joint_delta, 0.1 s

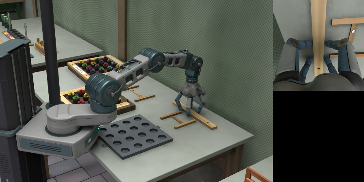R joints -22 -32 67 44 0 68 -126, 528 496 15, 0 0 -100, -100 0 0, 67, tips 0 -43 158, 43 0 158, 0 42 158, -43 0 158. Torso joints 574. Base. Camera 670 -1202 894, -22 88 -42, 97 25 1

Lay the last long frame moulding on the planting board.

R501499500501500500500498t500503500i497500500m500497500r503500500 B500500500
